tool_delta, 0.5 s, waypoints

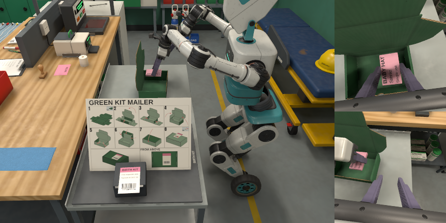R 20 712 1494, -57 82 -7, 1 9 100, 45. L -76 782 1337, -35 94 1, 4 0 100, 57. Base. Camera 1691, 0 63 78, 100 0 0

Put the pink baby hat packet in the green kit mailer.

R500500500 L481500552500500500497
